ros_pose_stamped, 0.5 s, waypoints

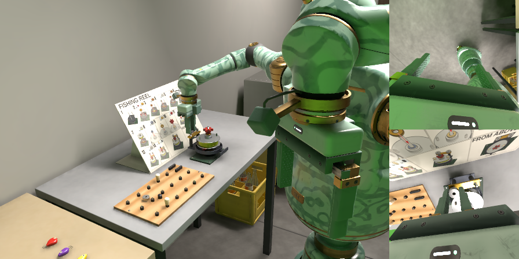R 284 -596 116, 0 0 -100, -77 -64 0, 23. L 391 372 401, 0 0 -100, 0 -100 0, 110. Base. Camera 639 707 670, -25 -89 -38, -96 29 -4
right_pose: {position: {x: 0.2841, y: -0.5963, z: 0.1162}, orientation: {x: -0.906, y: 0.423, z: 0.002, w: 0.001}}
right_gripper: {position: 0.0233}
left_pose: {position: {x: 0.3905, y: 0.3717, z: 0.4007}, orientation: {x: -1.000, y: 0.000, z: 0.000, w: 0.000}}
left_gripper: {position: 0.1100}
base: {forward: 0.0000, left: 0.0000, turn_left: 0.000}

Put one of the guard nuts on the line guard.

right_pose: {position: {x: 0.2845, y: -0.5957, z: 0.1099}, orientation: {x: -0.906, y: 0.423, z: 0.002, w: 0.001}}
right_gripper: {position: 0.0109}
left_pose: {position: {x: 0.3903, y: 0.3718, z: 0.4007}, orientation: {x: -1.000, y: 0.000, z: 0.000, w: 0.000}}
base: {forward: 0.0000, left: -0.0001, turn_left: 0.000}
